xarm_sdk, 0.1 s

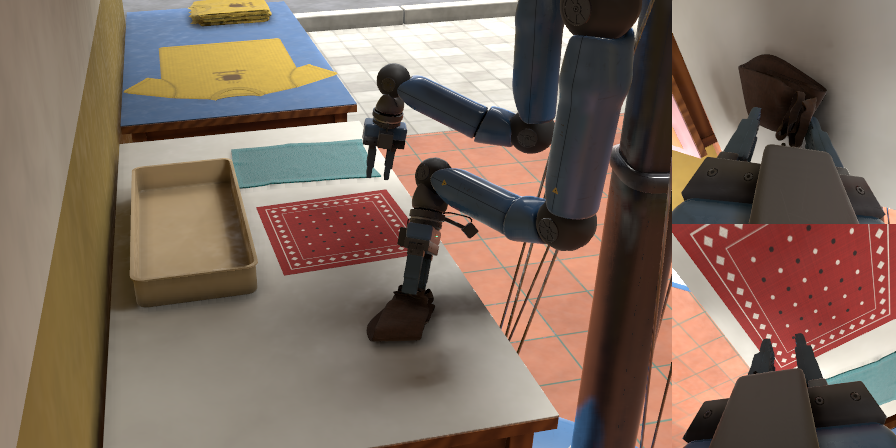R 378 -328 121, 15 0 -99, 99 0 15, 30. L 326 70 52, 20 53 -83, -30 -77 -56, 60. Base. Camera 456 1415 909, 1 -88 -47, -100 0 -2
right.set_servo_cartesian([378.1, -327.7, 121.2, 171.2, 0.0, 90.1])
right.set_gripper_position(271)
left.set_servo_cartesian([325.6, 70.3, 51.8, -145.6, 0.0, -21.0])
left.set_gripper_position(538)
base.move(0.0, 0.0, 0.0)

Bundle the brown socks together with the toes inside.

left.set_servo_cartesian([324.8, 65.7, 46.4, -143.9, -0.3, -25.5])
base.move(0.0, 0.1, 0.0)
